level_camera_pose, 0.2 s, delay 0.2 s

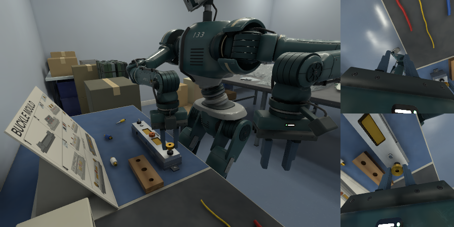R -10 308 509, 2 100 0, 98 -2 18, 29. L 233 258 337, 0 100 0, -99 0 17, 35. Base. Camera 1188, -1 36 93, 100 3 0
R498577377502600500598498518029 L558565334500600500401500517035 B500500500

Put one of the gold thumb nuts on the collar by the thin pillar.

R497578377502600500598499518000
